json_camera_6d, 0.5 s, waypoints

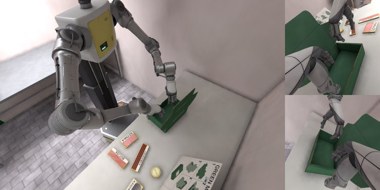R 80 141 888, 5 63 77, 92 -33 21, 66, tips 12 10 134, 25 91 135, 6 92 135, -11 92 131. L 196 26 979, 4 64 77, -14 -76 64, 69, tips 12 -8 134, 25 -93 135, 7 -94 136, -11 -94 131. Base. Camera 1723, -5 -64 -77
{"right": {"position": [0.080, 0.141, 0.888], "rotation": [-0.387, -0.700, 0.600, 0.921, -0.327, 0.212], "gripper": 0.066, "thumb": [0.012, 0.010, 0.134], "index": [0.025, 0.091, 0.135], "middle": [0.006, 0.092, 0.135], "ring": [-0.011, 0.092, 0.131]}, "left": {"position": [0.196, 0.026, 0.979], "rotation": [-0.989, 0.135, -0.057, -0.140, -0.757, 0.638], "gripper": 0.069, "thumb": [0.012, -0.008, 0.134], "index": [0.025, -0.093, 0.135], "middle": [0.007, -0.094, 0.136], "ring": [-0.011, -0.094, 0.131]}, "base": [0.000, 0.000, 0.000]}

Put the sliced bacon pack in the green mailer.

{"right": {"position": [0.026, 0.183, 0.859], "rotation": [0.183, -0.762, 0.621, 0.982, 0.109, -0.156], "gripper": 0.083, "thumb": [0.011, 0.001, 0.134], "index": [0.025, 0.101, 0.135], "middle": [0.006, 0.101, 0.135], "ring": [-0.011, 0.102, 0.131]}, "left": {"position": [0.143, -0.126, 1.087], "rotation": [-0.878, 0.392, -0.274, -0.476, -0.662, 0.579], "gripper": 0.069, "thumb": [0.012, -0.008, 0.134], "index": [0.025, -0.092, 0.135], "middle": [0.007, -0.094, 0.136], "ring": [-0.011, -0.095, 0.131]}, "base": [0.000, 0.000, 0.000]}
